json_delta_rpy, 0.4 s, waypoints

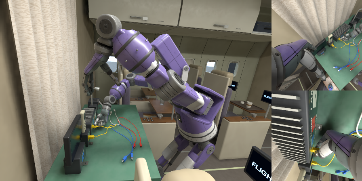R 595 -153 49, 62 78 -11, -10 -6 -99, 0, tips 10 41 122, 15 61 126, 6 45 63, -10 43 56. L 566 190 416, -38 -2 -93, -85 40 34, 96, tips 15 12 123, 21 -106 124, 4 -106 125, -13 -107 122. Base. Camera 622 730 569, -31 -90 -29, -95 31 6

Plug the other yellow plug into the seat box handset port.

{"right": {"position": {"x": 2.5, "y": 1.3, "z": 2.0}, "rotation": {"roll": 0.3, "pitch": -1.3, "yaw": -0.5}, "grip": 0.01, "thumb": {"thumb_x": 9.0, "thumb_y": 27.9, "thumb_z": -13.7}, "index": {"index_x": 7.6, "index_y": -36.9, "index_z": -18.5}, "middle": {"middle_x": 0.0, "middle_y": -0.1, "middle_z": 0.0}, "ring": {"ring_x": 0.0, "ring_y": 0.0, "ring_z": -0.1}}, "left": {"position": {"x": 1.4, "y": 0.5, "z": 0.0}, "rotation": {"roll": -0.2, "pitch": 0.1, "yaw": 0.0}}, "base": {"forward": -0.1, "left": 0.3, "turn_left": 0.0}}
